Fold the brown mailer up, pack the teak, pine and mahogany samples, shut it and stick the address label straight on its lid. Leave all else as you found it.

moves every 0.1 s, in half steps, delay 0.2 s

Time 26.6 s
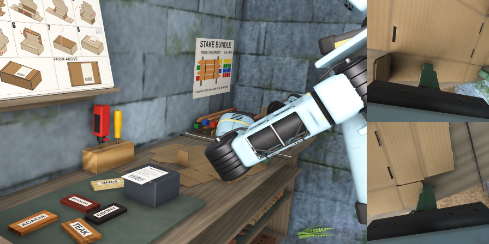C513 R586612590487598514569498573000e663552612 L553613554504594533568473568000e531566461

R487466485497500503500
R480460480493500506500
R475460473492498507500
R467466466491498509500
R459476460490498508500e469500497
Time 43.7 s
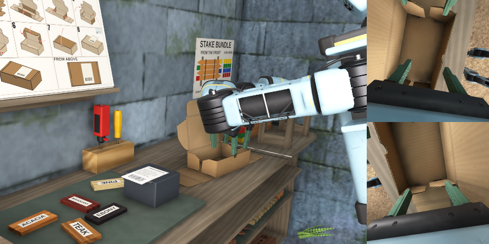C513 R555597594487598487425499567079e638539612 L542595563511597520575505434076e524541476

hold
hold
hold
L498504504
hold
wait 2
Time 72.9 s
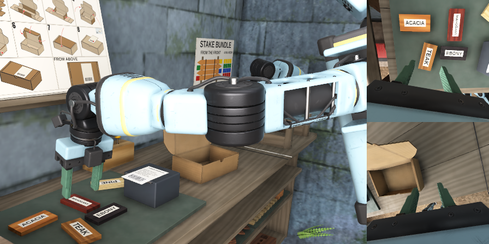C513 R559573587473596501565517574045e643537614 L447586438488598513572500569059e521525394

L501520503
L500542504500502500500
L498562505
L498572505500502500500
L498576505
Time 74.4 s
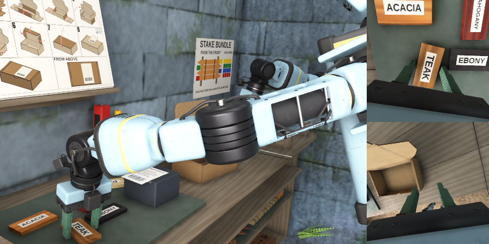C513 R559573587473596501565517574045e643537614 L447611440489599513573500568057e520535400

hold
L500494500
L500462500
L502424501e503464479
R500500500 L505388504e502450477
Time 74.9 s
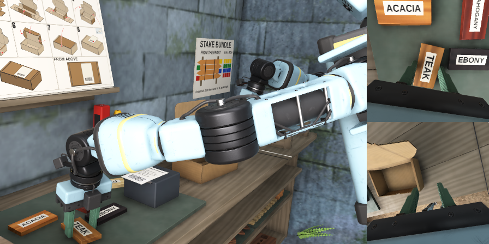C513 R559573587473596501565517574045e643537614 L447608440489598513574500568049e520533399

L514376517e505458478
L538410557500498500500e503474488
L564456597498496499500
L578486619499496497500
L580496624501496498500
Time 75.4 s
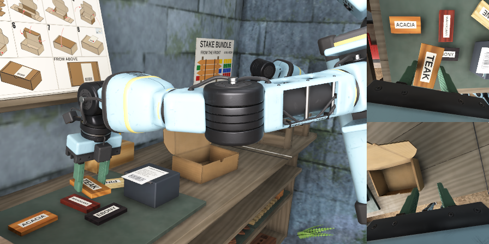C513 R559573587473596501565517574045e643537614 L455584451487598512572501569049e520525395

L579500621501496498500
L579500621501496498500e476510553
L581500622500496500500e475510565
L580500624500496500500e474514576
L580500624501496498500e477516586
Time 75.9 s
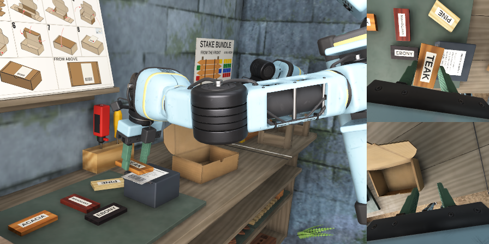C513 R559573587473596501565517574045e643537614 L474584481488599512570500572049e516527404

L579502621501496498500e481516595
L579498621e487514602
L582504620500498500500e495514609
L586508616e502516613
L588506616e510512614
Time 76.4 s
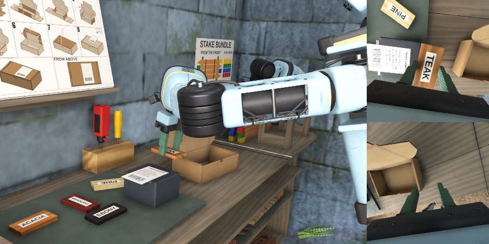C513 R559573587473596501565517574045e643537614 L498584517487599511567500574049e511532434

L589510615501498498500e520512616
L589508615e530510619
L589506615e539508618
L587514614e550508619
L573534605e557514607
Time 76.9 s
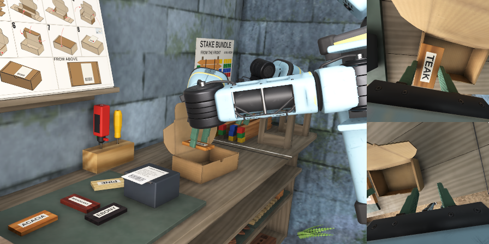C513 R559573587473596501565517574045e643537614 L520586546488599511566500575049e515534459

L556556591e561522589
L525566557e544526553
L497562525
L489564506
L490566502
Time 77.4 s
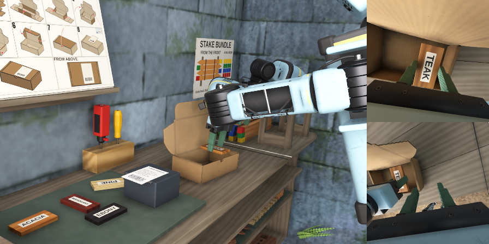C513 R559573587473596501565517574045e643537614 L534599568487599511566500575049e530540485

L491556505
L490542507
L493528506
L497518503
L497508501
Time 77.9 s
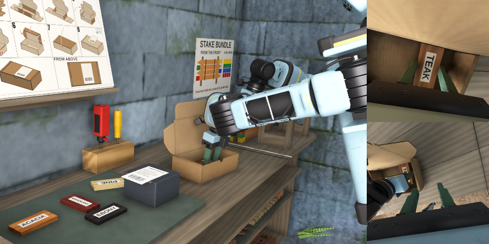C513 R559573587473596501565517574045e643537614 L532612570487598512567500575049e533546486

hold
hold
L498500499498500499521
L501490498
L504456495503500503500
L509418489509500509500e463466475
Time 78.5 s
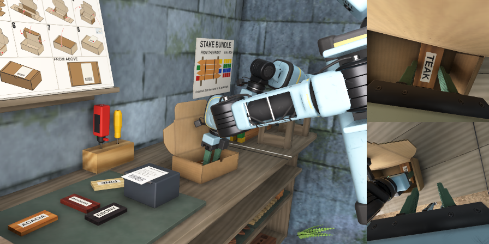C513 R559573587473596501565517574045e643537614 L531613570486598511567501575060e534546487

L505388474512498512500e450452460
L492378455511496514500e445448447
L455412425507494510500e439464420
L419458398503492503500e441482392
L399488382500490500500e448492378
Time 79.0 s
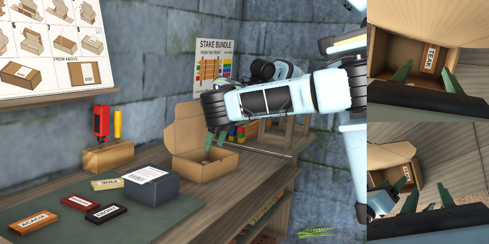C513 R559573587473596501565518574045e643537614 L532591564478596519566500575070e524537479

L396492381500490500500e460490375
L398496380500490500500e470492377
L396494385500486500500e480488384
L384498397498470499500e491490413
L371498416499450502500e497490448
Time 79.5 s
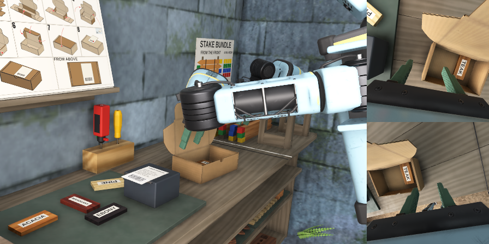C513 R559573587473596501565518574045e643537614 L504584531475595519558500581070e511533441

L365502439499428502500e499492493
L365506459499416502500e500496533
L380504474501420503500e500494553
L398504478499428502500
L411504479499436502500
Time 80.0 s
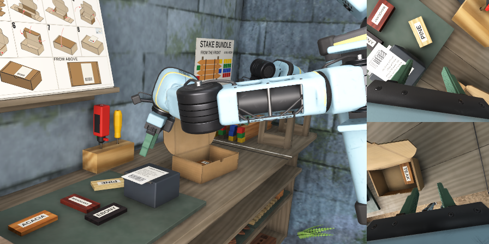C513 R559573587473596501565517574045e643537614 L470585513468595501504500600070e511531440

L426502484501448503500
L445502491501460503500
L473502497499478502500
L493500501
L499500502
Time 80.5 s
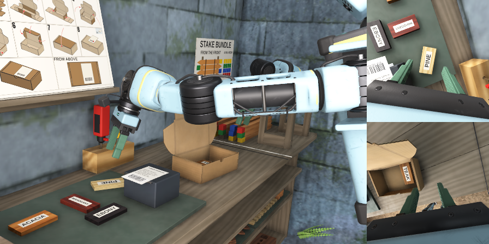C513 R559573587473596501565517574045e643537614 L450586509470594485456500590070e512530455

hold
L501506503
L499522502
L499540502
L499560502
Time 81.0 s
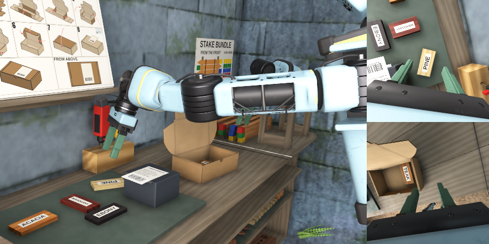C513 R559573587473596501565517574045e643537614 L449587509470594485456500590070e513531456

L497572503
L497578503500502500500
L499572502
L500556500
L500536500
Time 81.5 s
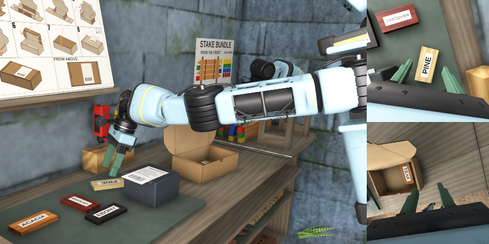C513 R559573587473596501565517574045e643537614 L449604509470594485457501590070e517539462

L500516500
hold
L500500500
hold
L500500500500500500468
hold
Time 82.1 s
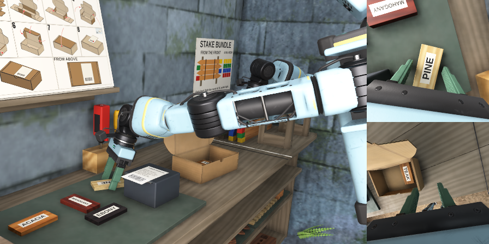C513 R559573587473596501565517574045e643537614 L449611509470594485457500590070e518541464

L500500500
hold
hold
hold
L500492500
L500460500
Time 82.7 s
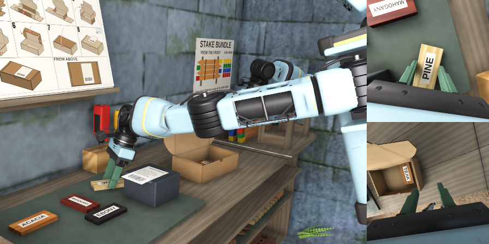C513 R559573587473596501565517574045e643537614 L449611509470594485457500590049e518541464

L500422500e478462466
L506386501500504500500e471446456
L519378502500512500500e476448452
L544414509500530500500
L568460515500546500500
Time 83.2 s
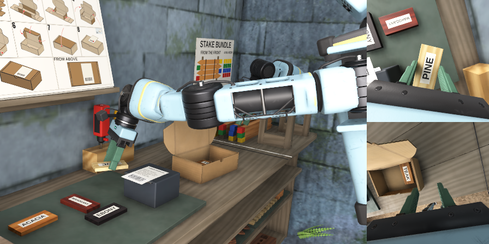C513 R559573587473596501565518574045e643537614 L450589510468594487460500592049e512531454

L582488517498554499500
L598490522500564500500
L617498527500578500500e497504439
L632504529498584499500e499502449
L636504535498586499500e501504468
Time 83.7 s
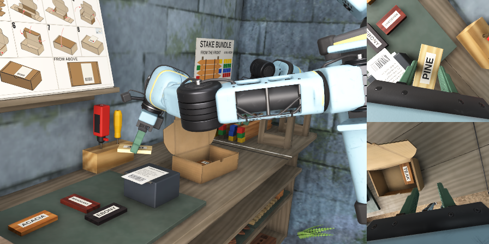C513 R559573587473596501565518574045e643537614 L474583515465594505514500599049e510531437

L630506556501570498500e503508508
L620510580501546498500e504512554
L608512601498526499500e508516594
L598514610498514499500e515518612
L579534606501508498500e526524608
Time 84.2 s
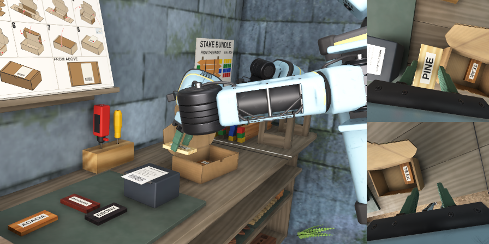C513 R559573587473596501565517574045e643537614 L507585532473594521563500578049e511534444

L558558594e532532594
L530564564502502501500
L504564530
L491560511
L492566503
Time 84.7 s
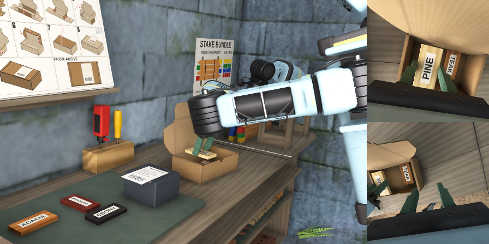C513 R559573587473596501565517574045e643537614 L520598553474594522566500575049e518541465

L492558503
L490544507
L493530506
L497520503
L497510501
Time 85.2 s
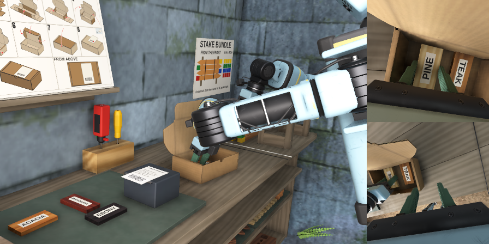C513 R559573587473596501565517574045e643537614 L518612554474594522566500575049e521548466

hold
hold
L500496500500500500521
L500486500e496486500
L504454495500500500500e486472496
L510420487498500499500e481460489
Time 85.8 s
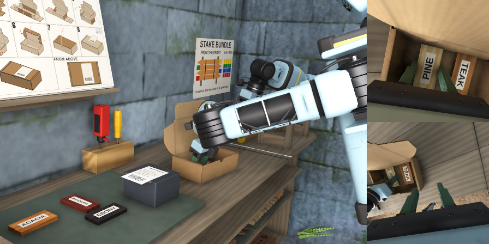C513 R559573587473596501565517574045e643537614 L518612554475594522566500575060e521547466

L505390469497500497500e471450476
L489376451497500497500e466442458
L456414419497500497500e465456423
L420458390498498499500e468474387
L404486373e478484369
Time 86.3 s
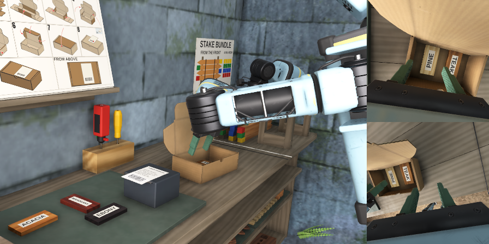C513 R559573587473596501565518574045e643537614 L517588546476595521566500575070e514535455

L398490375500498500500e489484372
L394492384500496500500e499482385
L388500388500494500500e507484402
L379502397501492503500e509486421
L373502401501490503500e510488439
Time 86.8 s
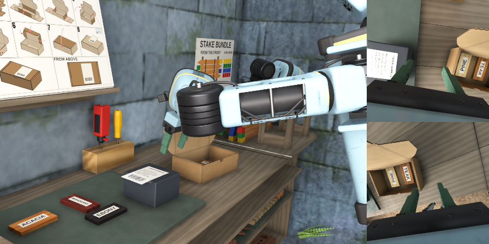C513 R559573587473596501565517574045e643537614 L490584514476595520564500577070e511531423

L374506404500490500500e508492458
L372502405501490503500e507492470
L371502407501490503500e504496486
L376504409501490503500e500498500
L405504429501492503500
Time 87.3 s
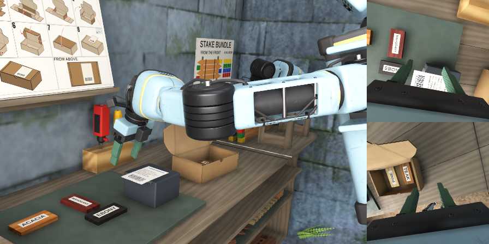C513 R559573587473596501565518574045e643537614 L456585488473594519557500582070e513528413

L437502454
L470500480501498503500
hold
hold
hold
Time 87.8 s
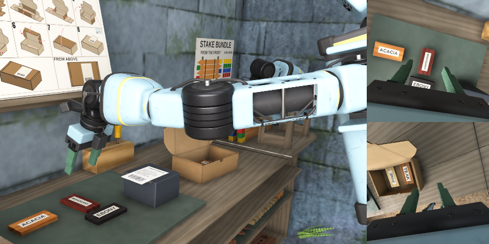C513 R559573587473596501565517574045e643537614 L437586474471594519553499585070e513529414

L499520502
L500540504
L499560506
L499570506500502500500
L499576506
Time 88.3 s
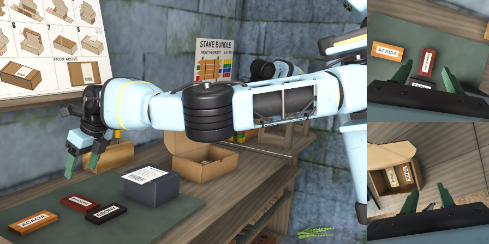C513 R559573587473596501565517574045e643537614 L437591474471594518553500585070e513532416

L498574504
L499558502
L500538500
L500516500
L500506500
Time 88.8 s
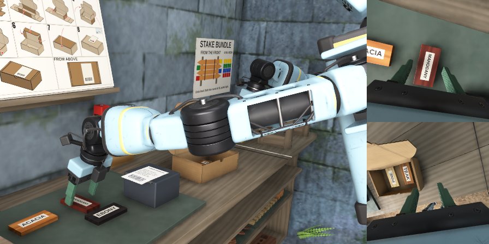C513 R559573587473596501565517574045e643537614 L437609475471594519554500584070e514539421

hold
hold
L500500500500500500468
hold
hold
hold
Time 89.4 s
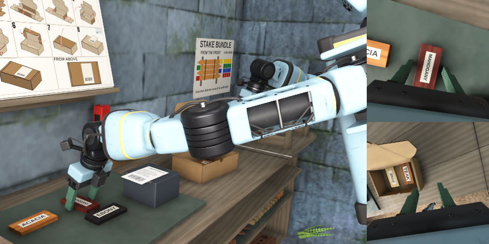C513 R559573587473596501565517574045e643537614 L437611475471594519554500584057e514540421

hold
hold
L500478500e496484494
L500442500e494468484
L505402502e494456473
L516374509498502499500e495448472
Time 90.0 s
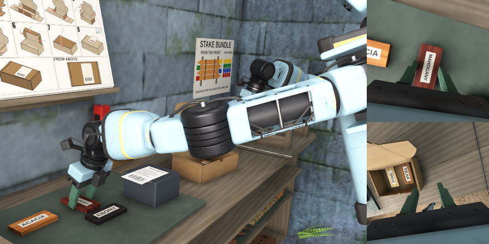C513 R559573587473596501565517574045e643537614 L437607475471594519554500584049e513536419

L544386529498504499500
L585434560501506498500
L614480582501508498500
L625498592498510499500
L627502592498510499500e496504518
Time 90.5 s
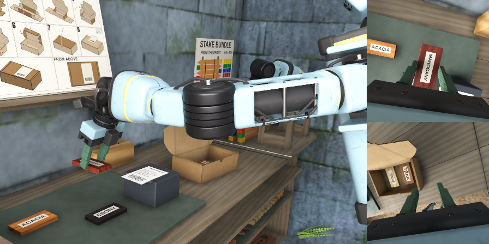C513 R559573587473596501565517574045e643537614 L450583484472594520556500583049e513528413

L627502592501508498500e492504532
L627502592501508498500e491508544
L627504592501508498500e491514559
L620504598500508500500e491516577
L611508605500506500500e495518599
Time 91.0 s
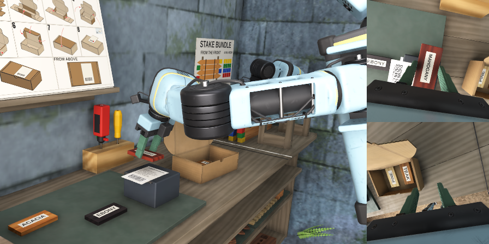C513 R559573587473596501565517574045e643537614 L484583509473594521563500578049e511531422

L603510612501504498500e501518615
L598510619
L584526615
L571550606500502500500
L545566580
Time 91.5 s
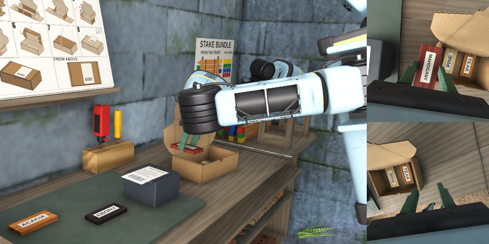C513 R559573587473596501565517574045e643537614 L512586539475594523566499575049e513536453

L513564543e522524543
L493558516
L487550505
L490546502
L491540505
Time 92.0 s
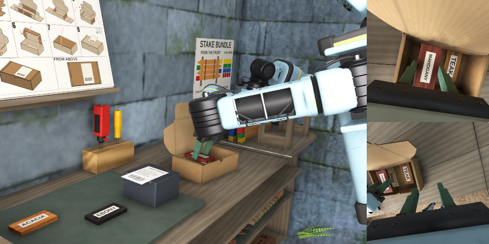C513 R559573587473596501565517574045e643537614 L519601553474594523566500575049e519543465

L491532505
L494522504
L497510503
L500504500
hold
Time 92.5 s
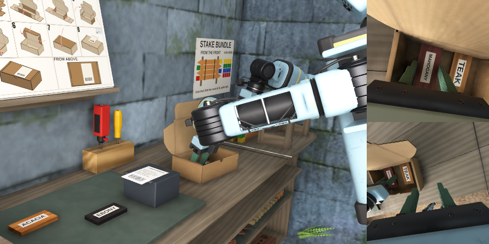C513 R559573587473596501565517574045e643537614 L518610554474594523566500575049e521547465

hold
L500500500498498499513
L501490498
L504462495499500497500
R498494499 L509430489497502497500
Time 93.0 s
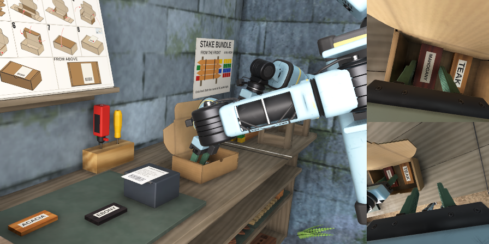C513 R559573587473596501565517574045e643537614 L518610554474594523566500575061e521547466

R488474497503500499500 L515400482497510497500e475448487
R476450494 L514392478498524495500e472442474
R467426492505500498500 L501430474500554496500e473460453
R460414491508500497500 L488482473502580496500e475474438
R451420491508500497500 L484508473503588497500e481486439
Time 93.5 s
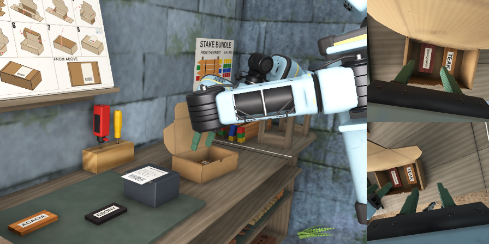C513 R555563586474596503565515575045e637532613 L520587550482595526580499560062e515536459

R444428492508500497500 L483506475506586496500e488494449
R437446494506500496500 L486510474506584496500
R425470495505500494500 L486512472505582498500
R418488498505500494500 L486510472505582498500
R413498498507500494500 L488508477503568497500
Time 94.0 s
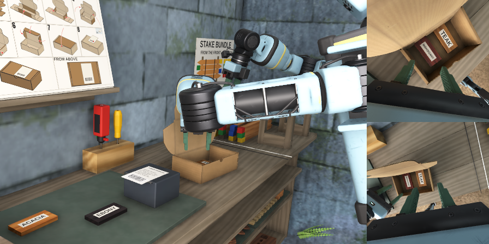C513 R539547584478597509565508576045e618520605 L516590542511594533599494485062e512535447

R409502498507502494500 L490508482503548499500
R417504500505502494500 L496512489505538502500
R436502500 L499526493513538506500
R461502500503500499500 L502532496513534506500
R482502501 L501528498507518503500e502508496
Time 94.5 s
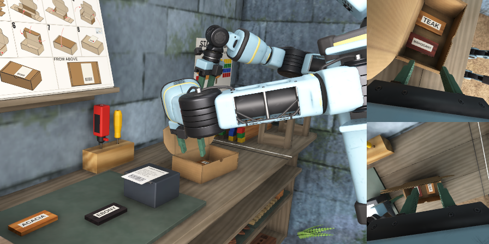C513 R517547583484598512566501575045e599513586 L514594538526592530580497440062e513538445

L501516503
L500508500
L500502500
hold
hold
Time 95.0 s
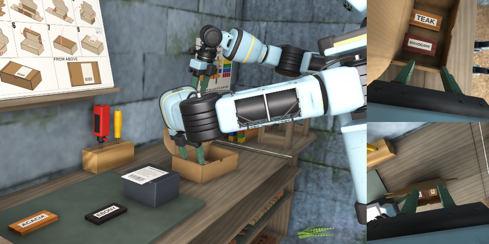C513 R515547583484598513566500575045e598512583 L514598538527591531575500434062e513539445

R503512499
R506522496
R506528496
R506524496
R513516491502500501500
R521514483504500502500e516510523
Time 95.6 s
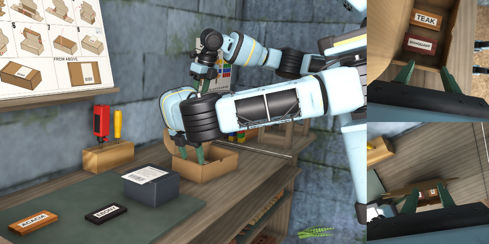C513 R516551583484598513566501575044e599516585 L514598538527591531575500434062e513539445

R522514481505500502500
R518518484505500502500
R517520486506500505500
R518524484508498506500
R522530481511498509500
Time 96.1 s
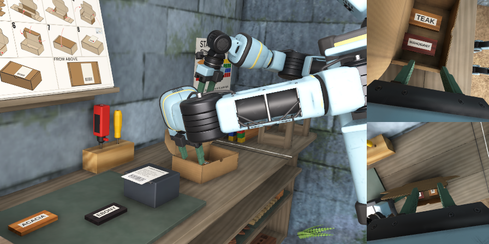C513 R520551578479596517566501575044e604518591 L514598538527591531575500434062e513539445

R525540478513500510500
R540556465511500509500
R553570456511498509500
R539560467513498510500
R515548487512500512500e513522506
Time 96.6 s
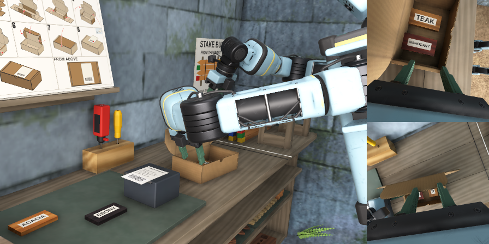C513 R529558571468591527566501575044e610526597 L515598538527591530575500434062e513539445

R500546500510500511500
R496546505509500509500
R492544507506500505500
R494532508502500501500
R517502501496498494500
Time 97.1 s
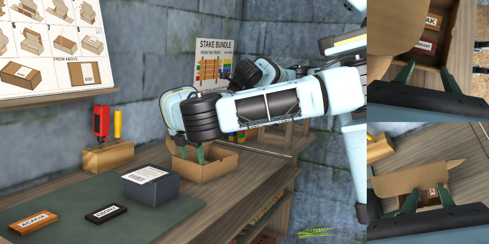C513 R532570568459584535566501575044e613532598 L514598538527591531575500434062e513539445

R545474498493492486500
R560462518492464479500
R562464543492432474500e579460564 L500496500
R553470557494418475500e586454563 L492480494
R544478557495418478500e576464545 L482462485499500502500
